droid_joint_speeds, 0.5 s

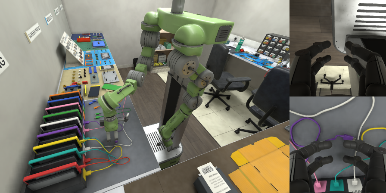R joints -48 26 41 38 45 -130 10, 454 212 850, 4 0 -100, 9 100 0, 20, tips 18 -18 131, 18 18 131, -18 18 131, -18 -18 131. L joints 0 -56 43 48 164 59 -106, 18 198 462, -27 0 -96, 0 -100 0, 30, tips 18 23 147, 18 -23 147, -18 -23 147, -18 23 147. Torso joints 656. Base. Camera 457 675 1495, -29 -72 -63, -94 35 4

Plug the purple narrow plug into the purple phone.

[-0.02, -0.11, 0.03, 0.18, 0.12, -0.14, -0.87, 0.84, 0.000, 0.000, 0.000, 0.000, 0.000, 0.000, 0.000, 0.000, 0.000, 0.000, 0.000, 0.000, 0.00, 0.00, 0.00, 0.00, 0.00, 0.00, 0.00, 0.76, 0.000, 0.000, 0.000, 0.000, 0.000, 0.000, 0.000, 0.000, 0.000, 0.000, 0.000, 0.000, 0.000, 0.000, 0.000, 0.000]
